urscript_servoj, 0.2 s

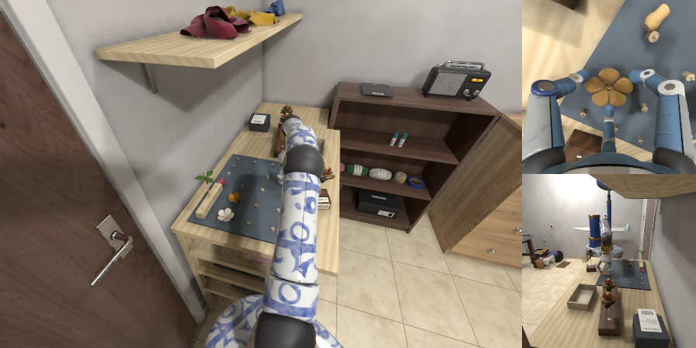R joints 51 54 13 54 -12 74 -82, 483 -436 889, -3 -1 -100, 74 67 -3, 66, tips 0 -40 147, 35 20 146, -36 21 146. Torso joints 470. Base. Camera 6 98 1504, 60 -48 -65, -62 -78 0
servoj([0.8917, 0.9411, 0.2290, 0.9419, -0.2179, 1.2954, -1.4300])
rq_move(137)
set_thumb([0.000, -0.040, 0.147])
set_index([0.035, 0.020, 0.146])
set_middle([-0.036, 0.021, 0.146])
set_torso([0.470])
set_base([0.000, 0.000, 0.0000])

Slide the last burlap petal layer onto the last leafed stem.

servoj([0.8833, 0.9210, 0.2297, 0.9388, -0.2141, 1.3180, -1.4189])
rq_move(140)
set_middle([-0.035, 0.020, 0.146])
set_base([0.000, 0.000, -0.0002])
